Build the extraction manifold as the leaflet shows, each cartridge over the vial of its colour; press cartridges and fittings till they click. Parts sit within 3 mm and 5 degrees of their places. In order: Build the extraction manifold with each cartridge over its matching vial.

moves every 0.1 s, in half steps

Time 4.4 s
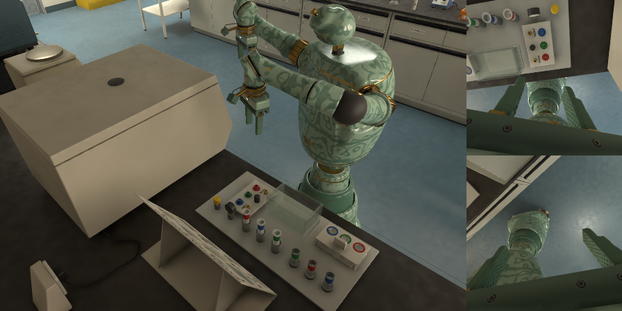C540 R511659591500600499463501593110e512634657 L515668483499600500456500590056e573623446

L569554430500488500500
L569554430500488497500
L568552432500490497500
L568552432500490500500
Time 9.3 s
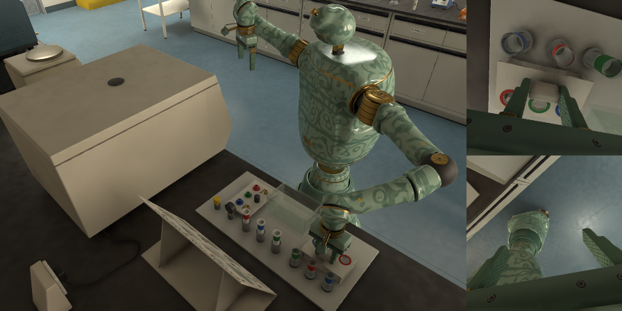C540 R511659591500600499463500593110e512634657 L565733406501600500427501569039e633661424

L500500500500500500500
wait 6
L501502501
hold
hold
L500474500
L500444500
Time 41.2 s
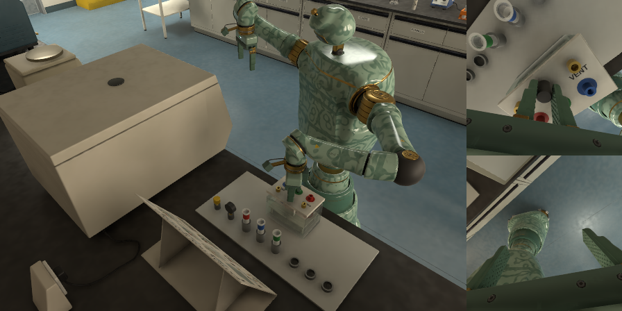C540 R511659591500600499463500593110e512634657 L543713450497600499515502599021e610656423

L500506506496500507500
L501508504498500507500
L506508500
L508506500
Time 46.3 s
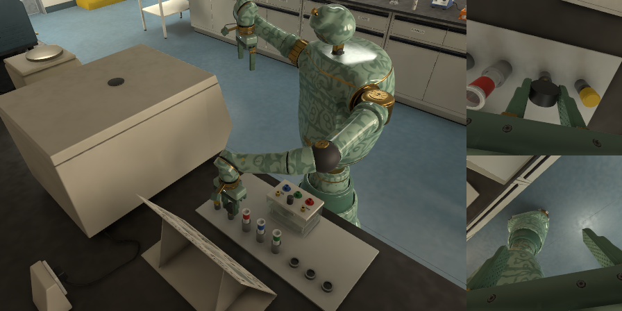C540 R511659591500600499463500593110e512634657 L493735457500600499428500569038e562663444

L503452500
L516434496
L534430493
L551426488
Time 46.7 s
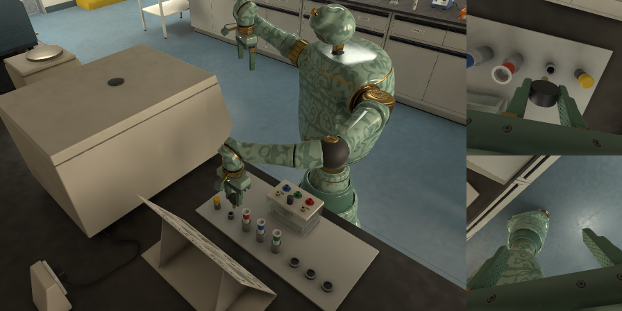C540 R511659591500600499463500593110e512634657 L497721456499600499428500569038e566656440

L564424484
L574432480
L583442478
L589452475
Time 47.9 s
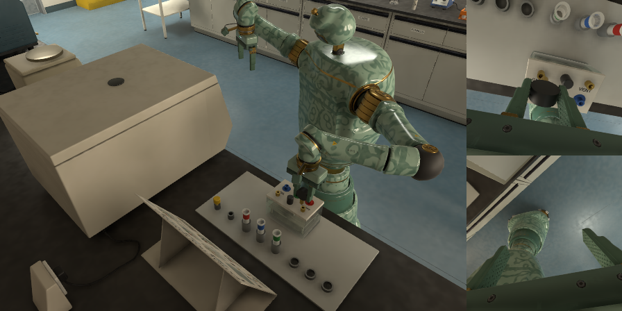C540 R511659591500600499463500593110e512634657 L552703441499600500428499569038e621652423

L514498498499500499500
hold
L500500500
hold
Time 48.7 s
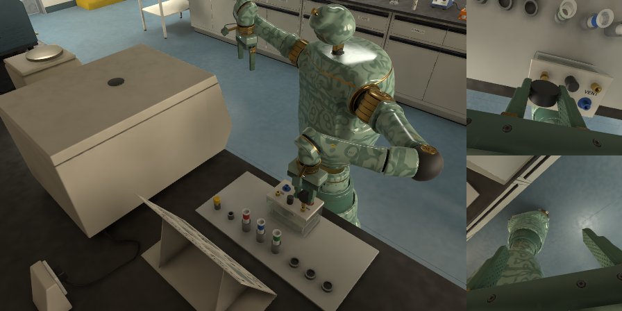C540 R511659591500600499463500593110e512634657 L552706441502600498428503569038e621653423

L500518500
L501520501
L501520501
L503526500
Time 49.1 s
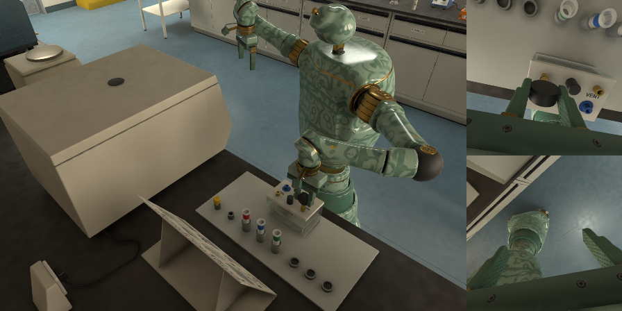C540 R511659592500600499463501593110e512634657 L552708441501600497428503569038e621653423

hold
hold
L501512499
L501502499503500497512
L501500501
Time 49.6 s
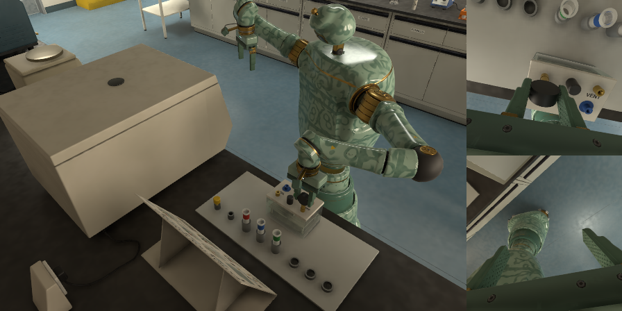C540 R511659592500600499463500593110e512634657 L552708441502600498428503569047e621654423

L501500501
hold
L500494500
L500474500
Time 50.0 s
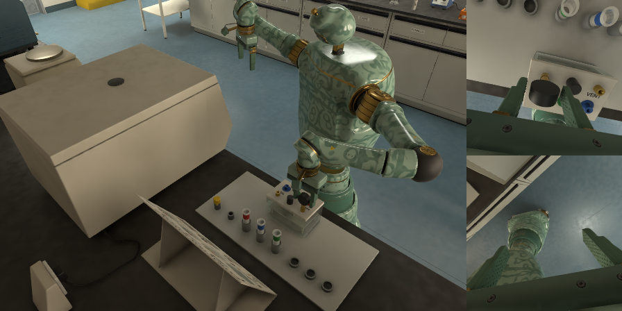C540 R511659591500600499463500593110e512634657 L552708441502600498428503569050e620654423

L500452500
L494440503e493474504
L483440508500500500492e483468502
L453460519
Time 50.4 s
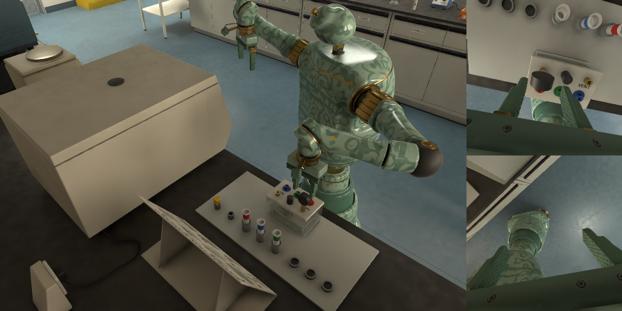C540 R511659591500600499463500593110e512634657 L550696442501600498428502569042e618649423

L422482531
L407494538500500500500
L404500538
L407510538501500501500
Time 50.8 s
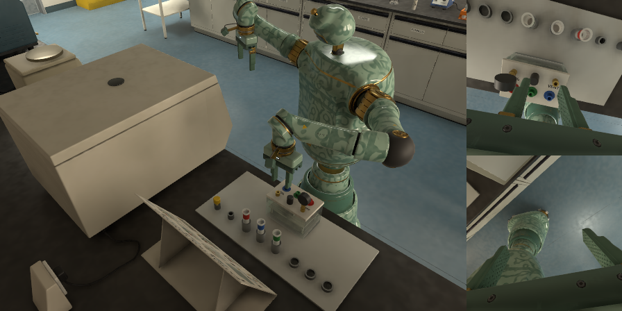C540 R511659591500600500463500593110e512634657 L531694449502600498428503569042e598642426

L407520538
L408532536
L412540535500500503500
L418550532
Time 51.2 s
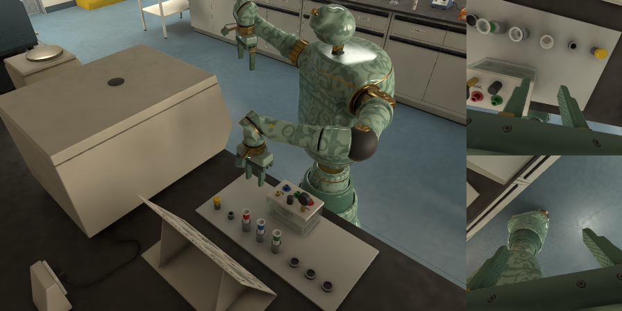C540 R511659591500600500463500593110e512634657 L511700457502600499428503569042e578643434

L421558532
L424564530501500504500
L427566527
L428568529
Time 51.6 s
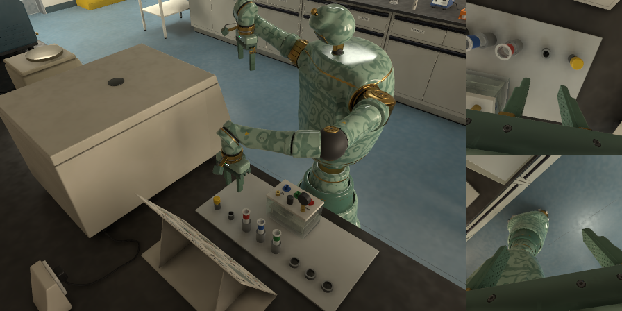C540 R511659591500600500463500593110e512634657 L494713463502600499427501569042e563651444

L430566527
L438558525501500501500
L450548519
L471530510
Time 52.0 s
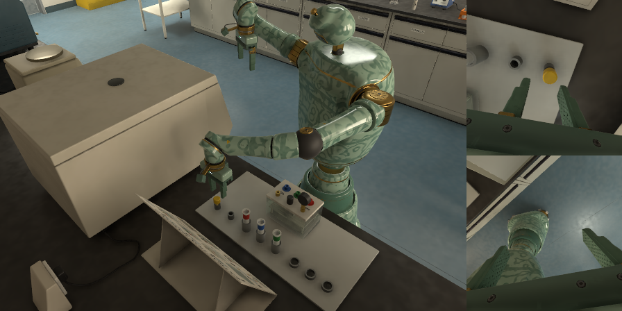C540 R511659591500600500463500593110e512634657 L481726469502600500427501569042e551661457

hold
hold
hold
hold
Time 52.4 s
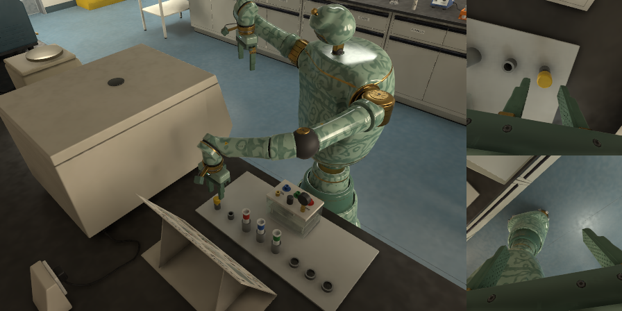C540 R511659591500600499463500593110e512634657 L480727469501600500428501569042e550662458

hold
L500520500499500501500
L500538500
L500544500
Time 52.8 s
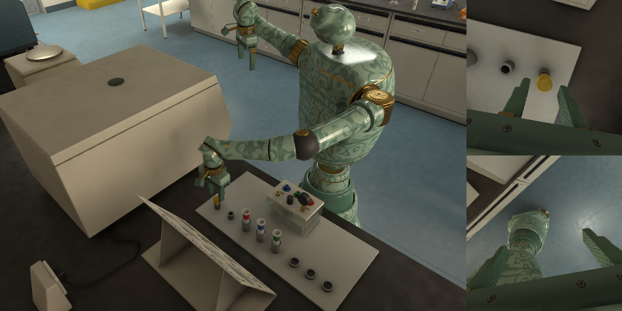C540 R511659591500600499463500593110e512634657 L480731469501600499428501569042e550664459

L500538500
L501520501
L501506501
hold
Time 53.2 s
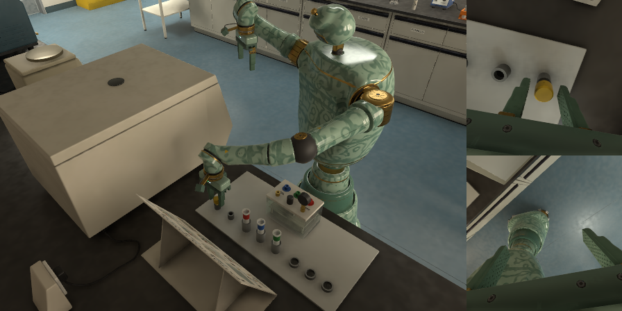C540 R511659591500600499463500593110e512634657 L480737469501600499428501569042e549667459

L500498500500500500471
hold
L501500499
hold
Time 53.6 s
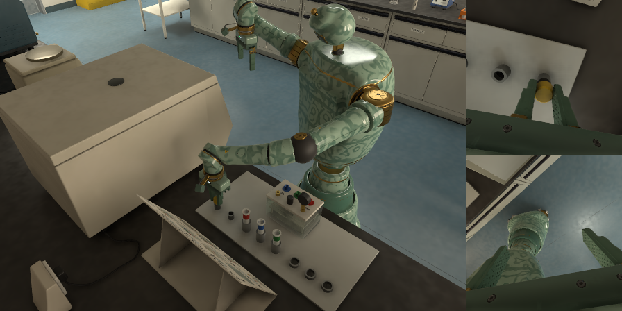C540 R511659591500600499463500593110e512634657 L480737469501600499428501569024e549667460

hold
hold
L501474501
L503448500
L518430499e518452472
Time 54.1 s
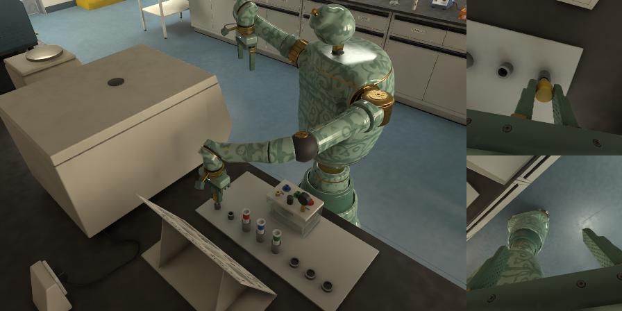C540 R511659591500600499463500593110e512634657 L480732469500600499428501569024e550664458

L537422496
L556420489
L570420487
L583430486
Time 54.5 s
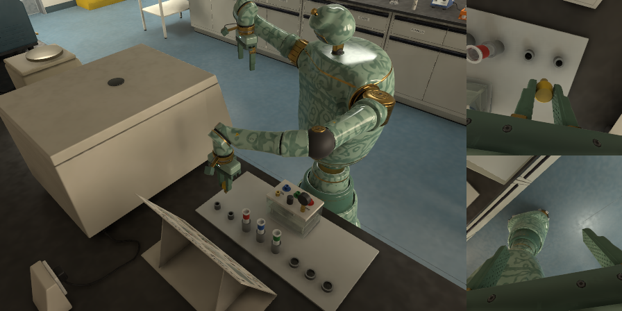C540 R511659591500600499463500593110e512634657 L490715467500600499427500569024e560652447

L591442484
L598456482
L604472480
L607484480
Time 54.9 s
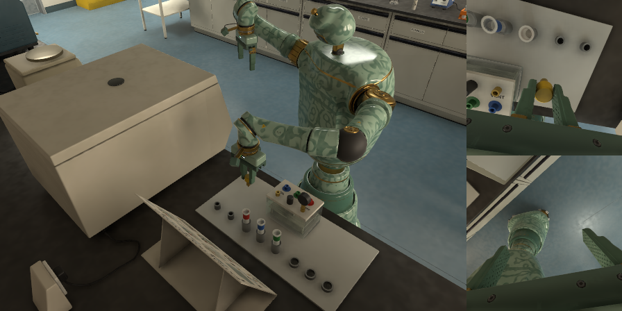C540 R511659591500600499463501593110e512634657 L508705464499600499428500569024e577645434

L607494480499500499500
L595498482
L578500487
L546500493
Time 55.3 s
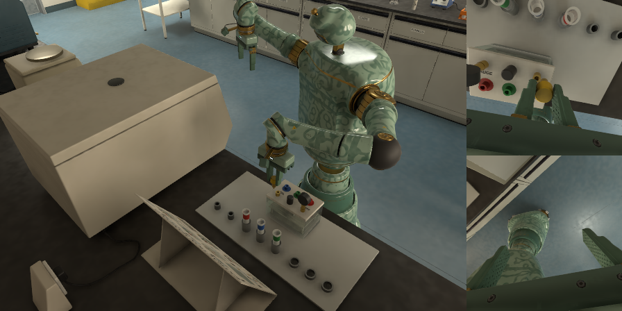C540 R511659591500600499463501593110e512634657 L531704460499600499428500569024e595646426

hold
hold
L500500500
hold
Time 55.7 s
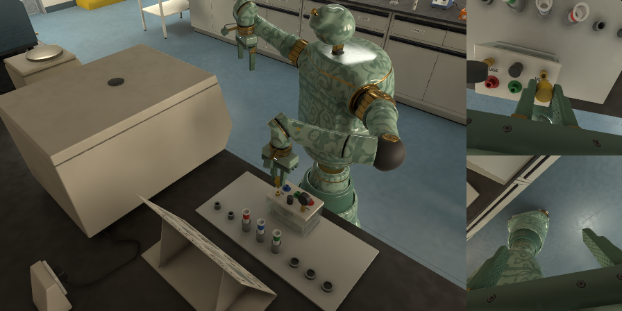C540 R511659591500600499463500593110e512634657 L533704460500600499427501569024e597646426

hold
L503498500
L501498499
hold
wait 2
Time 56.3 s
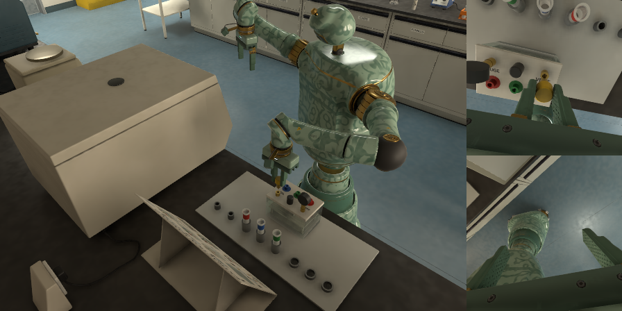C540 R511659591500600499463500593110e512634657 L533704459500600499427501569024e597646426

L501510501
L500520500503500500500
L500520500
L500518500
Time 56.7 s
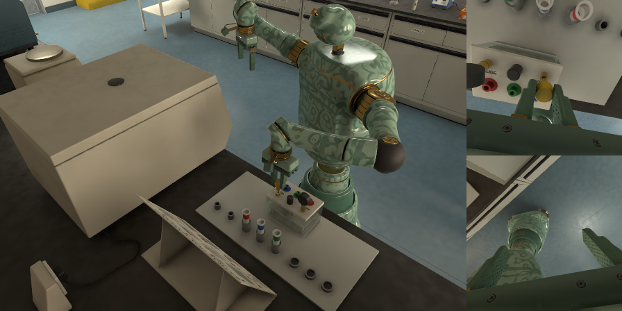C540 R511659591500600499463500593110e512634657 L533707459500600500427500569024e597647426

L501518501
L501520501
L500520500
L501524499
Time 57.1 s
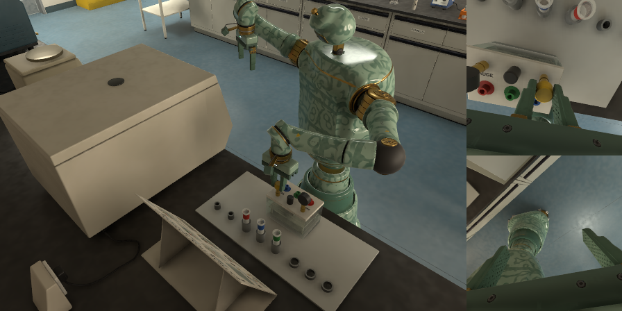C540 R511659592500600499463500593110e512634657 L533710459500600500427500569024e597649426

L501526499
hold
hold
L503512500
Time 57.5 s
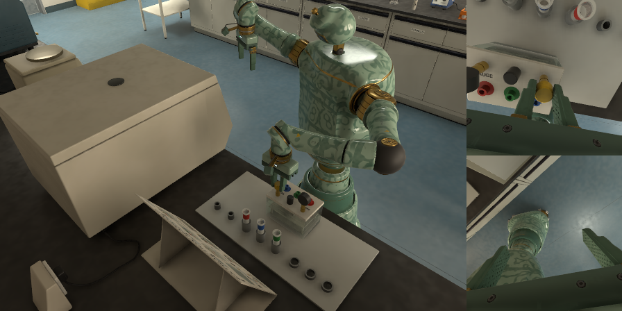C540 R511659592500600499463500593110e512634657 L533710459500600500427500569024e597649425

L503502500501500499512
L503500500
hold
hold
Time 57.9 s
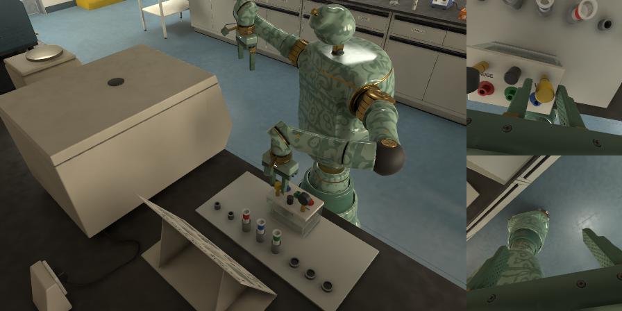C540 R511659591500600499463500593110e512634657 L533710459500600500428500569036e597649425

L500494500
L500474500
L496452498
L474446486
